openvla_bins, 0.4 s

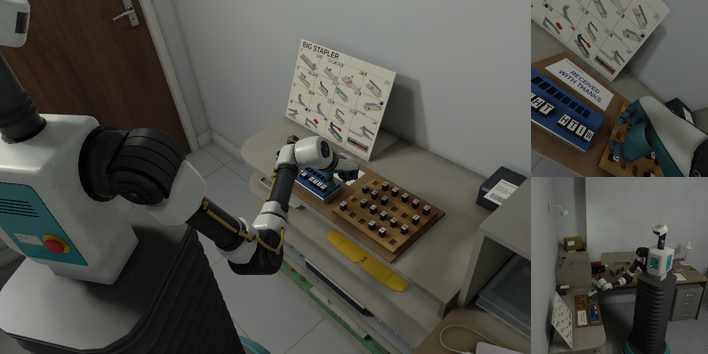R 218 18 1248, 15 73 67, 76 -52 40, 17, tips 15 24 124, 16 69 125, 6 43 74, -10 40 64, -22 40 58. Base. Camera 965, -15 -73 -67

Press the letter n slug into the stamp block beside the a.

186 159 86 129 130 128 44 128 128 128 128 128 128 128 128 128 128 129 128 128 127 129 128 128 128
